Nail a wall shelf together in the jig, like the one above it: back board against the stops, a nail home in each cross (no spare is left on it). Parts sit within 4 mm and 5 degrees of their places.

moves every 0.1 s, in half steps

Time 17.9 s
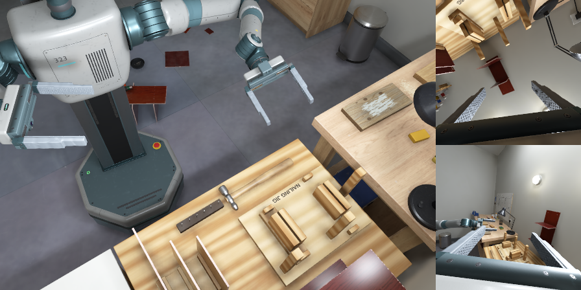C558 R433657366600507507507501400128e332723328 L558701401541507409588470537128e532717545

R497498501 L497498501
R497494501 L497492501
R496480503e500482500 L497478501e504480497
R495460502e500464500 L496458503e504462497
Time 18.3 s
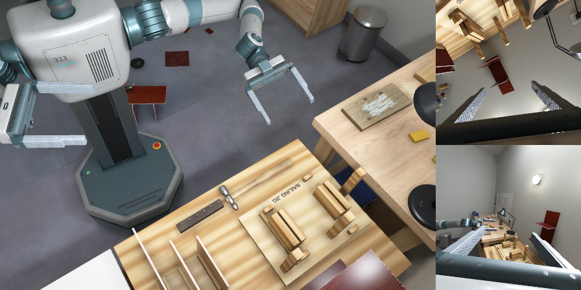C558 R433656365599507507507501400128e332722328 L558699401541507409588470537128e532716545

R495442502e501446498 L496440503e504446497
R495436502e503442499 L496436503e504440497
R497438501e503442499 L497436501e504440497
R497446501e499450502 L497446501e501444498
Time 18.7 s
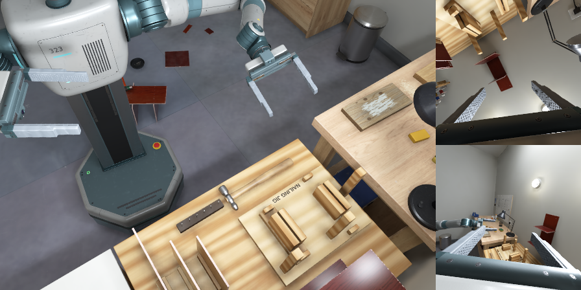C558 R433647366599507507507501400128e332712328 L558690401541507409588470537128e533707545

R497462501e495468506 L497462501e498456499
Re496486505
hold
hold
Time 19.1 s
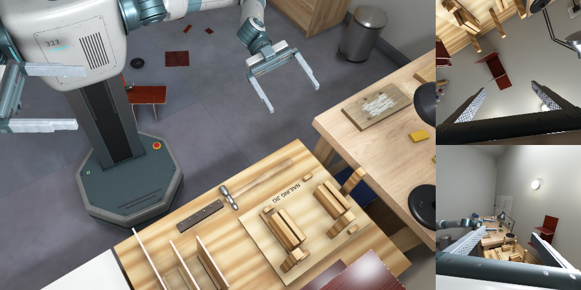C558 R433642366599507507507501400128e332708328 L558686401541507409588470537128e532702545

R497498501
hold
hold
hold
B501505501
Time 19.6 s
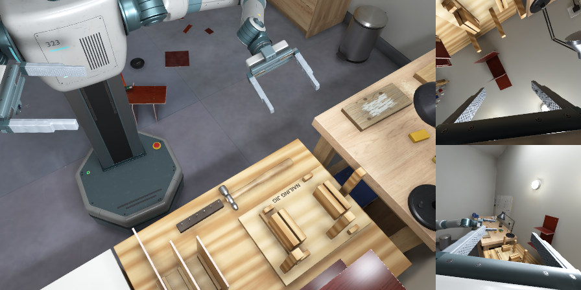C558 R433642366599507507507501400128e332707328 L558686401541507409588470537128e532702545

B503514502
B505526504
B507536506
B508546508
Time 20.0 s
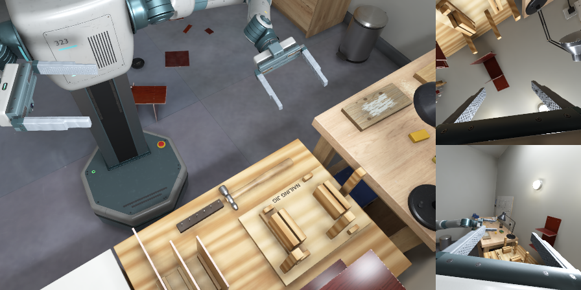C558 R442642368599507508508501400128e343708330 L567685405542507409587469538128e541702549

B510553509
B511559510
B512564511
B512568512
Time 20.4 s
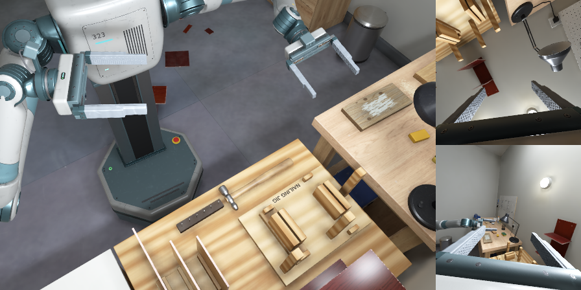C558 R469642377599507511511501401128e370707336 L593686418544507411586470540128e562702560

B512569512
B512568512
B512566512
B512563511
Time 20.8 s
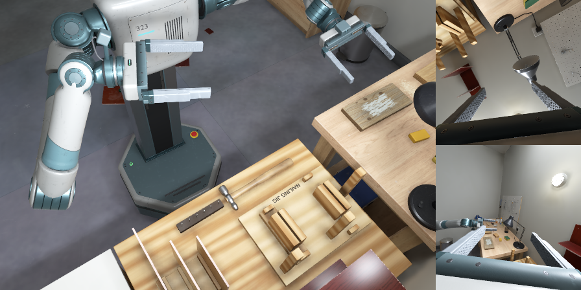C558 R501642389599507514514501401128e402707343 L623686433547507412585470543128e586702575

B511557510
B510550508
B508542507
B506533506
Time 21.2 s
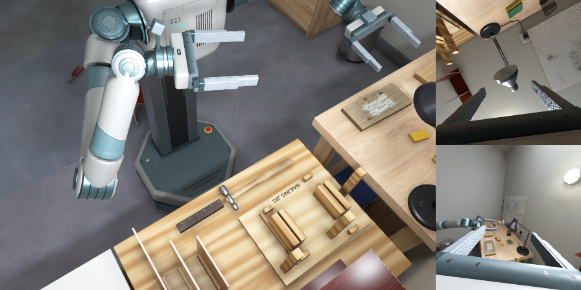C558 R524642397598508517517501401128e426708350 L645686445549507413584470545128e605701586

B504522504
B502511502
R490498497
hold
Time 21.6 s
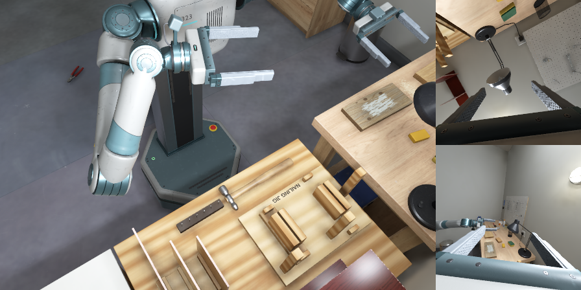C558 R530642400598507518517501402128e433708352 L651686449550507414584470546128e610701589

hold
hold
hold
hold
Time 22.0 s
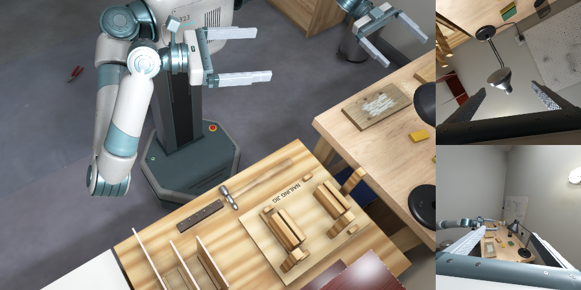C558 R530642400598507518518501402128e433707352 L650686449550507414584470546128e609702589

hold
hold
R494498499500500500460 L494496499501500498460
R497498501500500500460 L491500500500502496460
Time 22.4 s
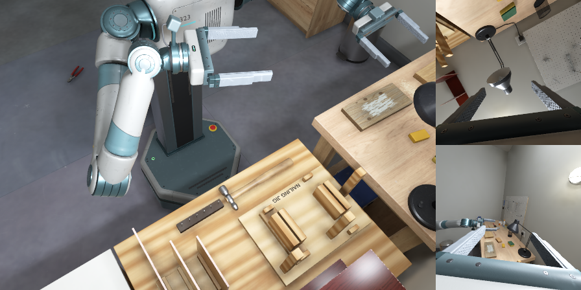C558 R530642400598507518518501402128e433707352 L650686449550507414584470546128e609702589

R497498501500500500460 L487504500500506491460
R496498503500500500460 L478510500499512484500
R496498503500500500460 L468514498501516476460
R495498502500500500482 L457520497500522469468
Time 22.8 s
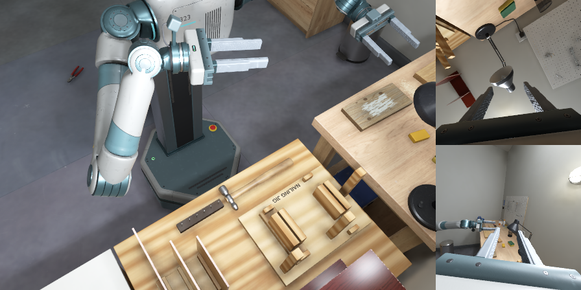C558 R530642400598508518518501402048e434707352 L648687449546503411583463542077e607704591

L451522496500524462500
L447524495499526460500
L446526496499526460500
R497500501 L444526495499528460500
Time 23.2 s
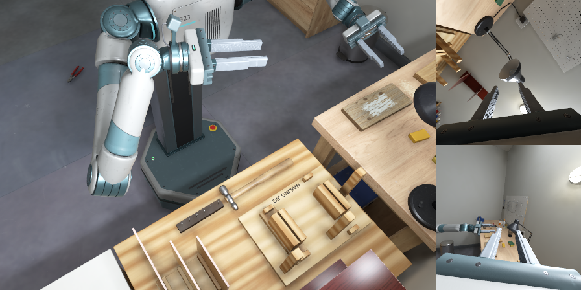C558 R530642400598508518518501402040e433707352 L640692448533494406578445530057e602708594

L445526498501528461500
L444526497502528459500
L445528498502528459500e491514500
L444530497499528460500e488530497
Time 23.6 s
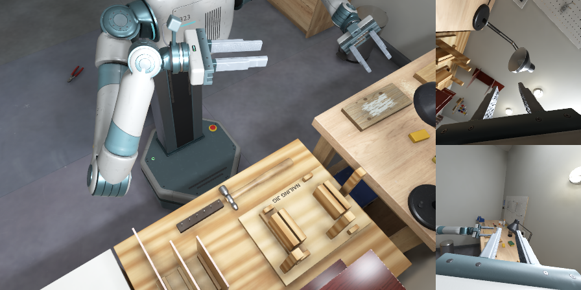C558 R530642400598508518518501402040e434707352 L631696447516489402567428519057e599710595

L444532497499528460500e487540489
L442534496500528458500e487546485
L445532498502528459500e491546482
L445530498502528459500e491550478
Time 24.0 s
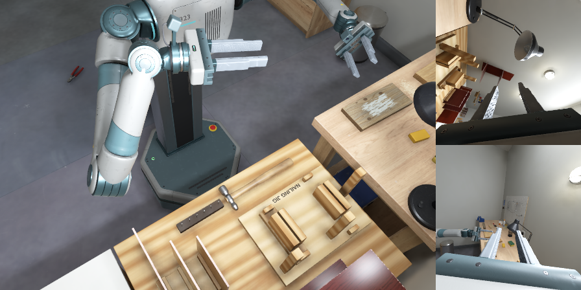C558 R530642400598508518518501402040e434707352 L622702447497487401550414510057e596717594

L445532498501526461500e493548477
L445532500501526461500e492552472
L445532500499526460500e494548471
L446532501500528458500e495552464
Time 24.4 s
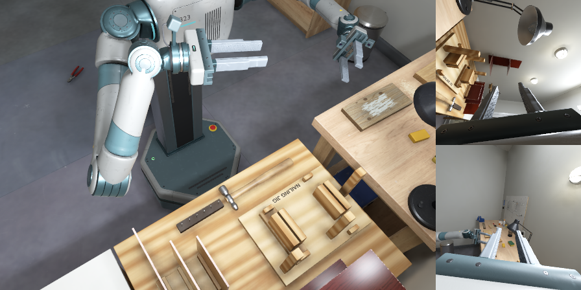C558 R530642400598508518518501402040e434707352 L615707446482490402533406504057e594726590

L446532501501528461500e495554460
L451532501502526463500e495552460
L455528501500522467500e500538467
L466522501500518473500e503524475
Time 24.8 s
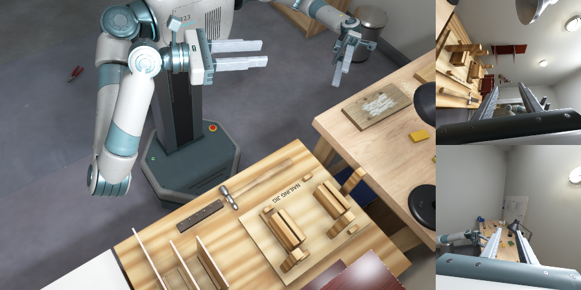C558 R530642400598508518517501402040e434707352 L606713446464497407509400500057e593735583

L473514500501512480500e503518479
L484506501
L490502502
L495500502501502498500
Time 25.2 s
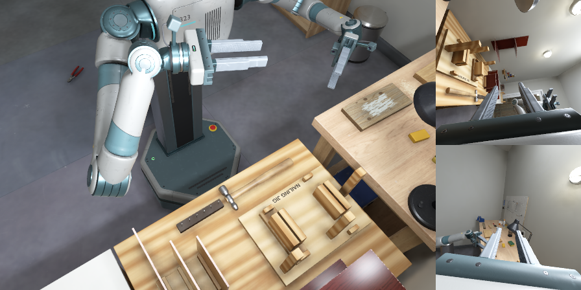C558 R530642400598508518518501402040e434707352 L603715446459500409500400500057e593737581

hold
hold
hold
hold
L497496501
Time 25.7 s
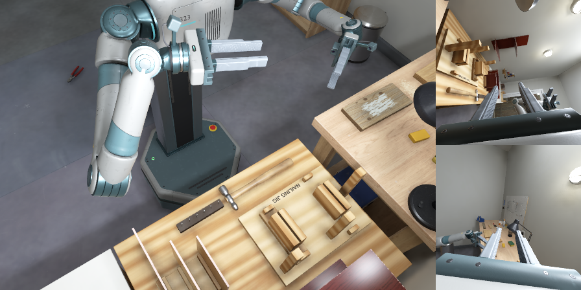C558 R530642400598508518518501402040e434707352 L602716446458500409500400500057e593737581

R495496502 L495494502
hold
hold
R495498502
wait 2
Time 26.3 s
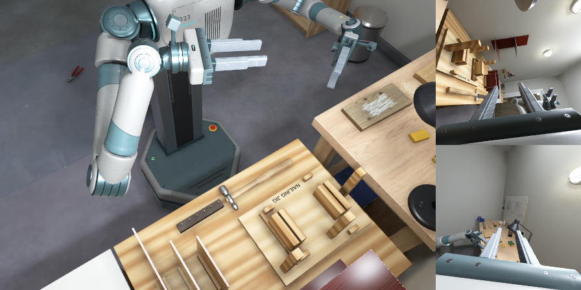C558 R530642400598508518518501402040e433707352 L602715447458500409500400500057e593737581

hold
R496498505498498499500
R495500511499494497500
R494500517497490496500e494512504
R491500522496486494500e484514506
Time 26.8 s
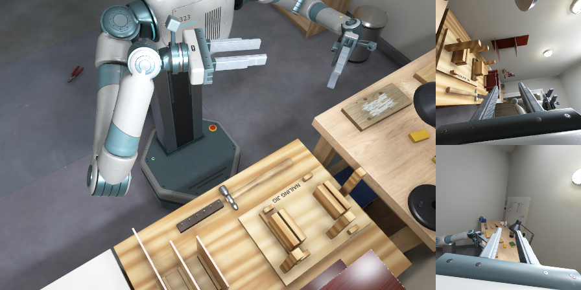C558 R529642402598507521521500402040e433708352 L602715447458500409500400500057e593737581

R490498531495480493500e482514505
R485496535494476490500e479520507
R481492540494472486500e478524509
R478486541495472482500e475528510
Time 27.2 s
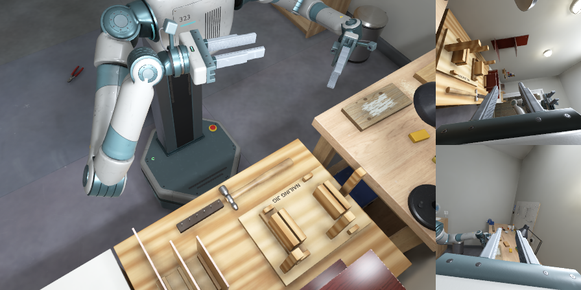C558 R527642407594502534534495406040e430710353 L602715447458500409500400500057e593737581

R473480538498470477500e469530514
R468472534502470472500e464532516
R464464525505472467500e458534518
R461454512509476462500e460536519
